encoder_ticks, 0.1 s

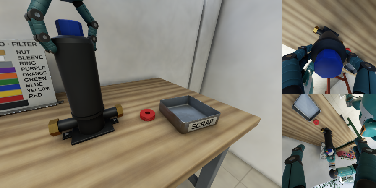R joints 80 101 -34 109 -43 86 70, 361 -263 420, 16 55 -82, -90 43 11, 126, tips 0 -75 146, 12 74 147, -12 74 147. L joints 112 44 -83 80 -71 90 11, 509 77 254, 0 0 -100, 68 -73 0, 78, tips 0 47 146, 12 -47 147, -12 -48 147. Torso joints 479. Base. Head -12 24. Camera 199 -19 251, 89 -20 -41, -21 -98 0
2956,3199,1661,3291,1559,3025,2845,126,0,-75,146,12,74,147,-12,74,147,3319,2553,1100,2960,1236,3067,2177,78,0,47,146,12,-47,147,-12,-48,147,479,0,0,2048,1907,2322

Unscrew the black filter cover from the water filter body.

2954,3202,1660,3292,1560,3023,2842,126,0,-75,146,12,74,147,-12,74,147,3337,2549,1074,2953,1257,3062,2478,63,0,10,138,12,-18,143,-12,-18,143,479,0,0,2048,1906,2322
